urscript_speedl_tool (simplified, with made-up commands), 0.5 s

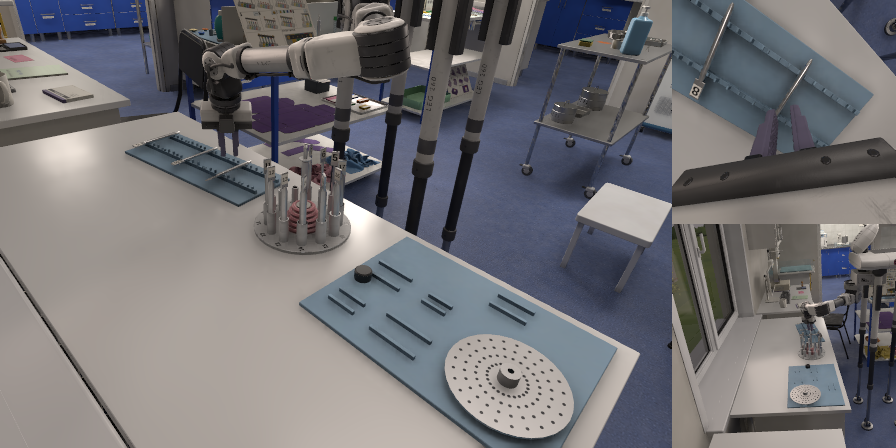R -228 449 1022, -3 98 20, 98 -1 18, 18. Base. Camera 529, 4 53 85, 100 -7 0

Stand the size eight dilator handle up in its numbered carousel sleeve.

speedl(in_tool([0.134, -0.129, 0.046, -0.46, 0.83, 0.93]), a=5)
rq_move(214)
set_base([0.000, 0.000, 0.000])
